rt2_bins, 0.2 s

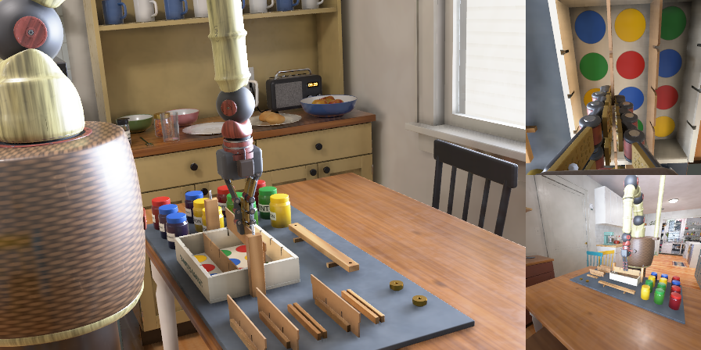R 417 123 118, 0 3 -100, -98 -19 0, 2. Camera 224 -1235 608, 17 95 -26, 98 -20 -7

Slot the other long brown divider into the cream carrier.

0 128 127 124 128 128 128 255
